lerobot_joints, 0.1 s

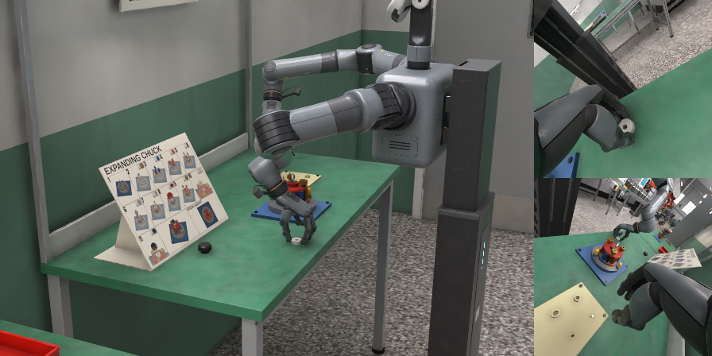R joints 81 58 -83 65 137 -81 -94, 609 -240 172, 0 0 -100, -35 94 0, 28, tips 17 25 123, 26 69 125, 6 70 124, -13 40 66. L joints 58 70 -87 124 106 -73 -108, 318 191 17, 0 0 -100, 97 26 0, 26, tips 17 -23 124, 25 -65 125, 6 -66 125, -13 -40 66. Torso joints 696. Base. Camera -498 1934 813, 44 -84 -31, -89 -46 0
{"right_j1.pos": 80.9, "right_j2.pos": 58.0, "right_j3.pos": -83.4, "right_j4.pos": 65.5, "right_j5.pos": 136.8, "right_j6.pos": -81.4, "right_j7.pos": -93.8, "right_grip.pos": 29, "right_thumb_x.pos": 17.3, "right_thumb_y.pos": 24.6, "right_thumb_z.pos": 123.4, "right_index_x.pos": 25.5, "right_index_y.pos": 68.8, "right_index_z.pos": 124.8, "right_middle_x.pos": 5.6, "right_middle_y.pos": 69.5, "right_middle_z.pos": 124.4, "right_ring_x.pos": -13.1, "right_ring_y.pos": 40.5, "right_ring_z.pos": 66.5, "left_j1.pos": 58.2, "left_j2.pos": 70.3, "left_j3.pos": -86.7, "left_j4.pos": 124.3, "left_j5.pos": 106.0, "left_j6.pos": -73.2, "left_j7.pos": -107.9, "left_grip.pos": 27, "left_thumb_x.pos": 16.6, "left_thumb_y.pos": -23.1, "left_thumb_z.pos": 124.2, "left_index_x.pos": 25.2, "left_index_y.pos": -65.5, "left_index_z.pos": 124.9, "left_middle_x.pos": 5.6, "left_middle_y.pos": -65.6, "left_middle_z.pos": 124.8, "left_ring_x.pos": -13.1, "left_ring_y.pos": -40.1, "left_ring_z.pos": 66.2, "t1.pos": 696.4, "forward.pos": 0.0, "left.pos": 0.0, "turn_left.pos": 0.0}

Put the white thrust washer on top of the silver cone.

{"right_j1.pos": 81.0, "right_j2.pos": 58.0, "right_j3.pos": -83.4, "right_j4.pos": 65.4, "right_j5.pos": 136.8, "right_j6.pos": -81.4, "right_j7.pos": -93.8, "right_grip.pos": 29, "right_thumb_x.pos": 17.6, "right_thumb_y.pos": 24.8, "right_thumb_z.pos": 123.2, "right_index_x.pos": 26.0, "right_index_y.pos": 69.4, "right_index_z.pos": 124.8, "right_middle_x.pos": 5.6, "right_middle_y.pos": 70.0, "right_middle_z.pos": 124.9, "right_ring_x.pos": -13.3, "right_ring_y.pos": 40.5, "right_ring_z.pos": 66.6, "left_j1.pos": 58.0, "left_j2.pos": 70.2, "left_j3.pos": -86.8, "left_j4.pos": 124.1, "left_j5.pos": 106.2, "left_j6.pos": -73.1, "left_j7.pos": -108.3, "left_grip.pos": 11, "left_thumb_x.pos": 17.6, "left_thumb_y.pos": -35.1, "left_thumb_z.pos": 122.2, "left_index_x.pos": 25.2, "left_index_y.pos": -62.4, "left_index_z.pos": 124.4, "left_middle_x.pos": 5.6, "left_middle_y.pos": -61.8, "left_middle_z.pos": 123.1, "left_ring_x.pos": -13.1, "left_ring_y.pos": -40.1, "left_ring_z.pos": 63.6, "t1.pos": 696.1, "forward.pos": -0.1, "left.pos": 0.0, "turn_left.pos": 0.0}
